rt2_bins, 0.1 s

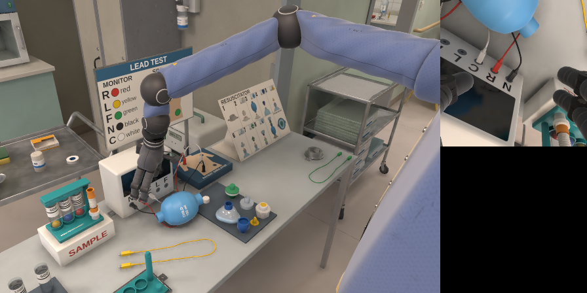R 848 103 178, 26 1 -96, -52 84 -13, 98, tips 0 -59 177, 15 61 178, -15 61 178. Base. Camera 32 584 862, 61 -61 -50, -69 -72 2

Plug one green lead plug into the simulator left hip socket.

0 120 125 133 115 133 145 29 128 125 128 128 130 128 128 130 128 128 128 128
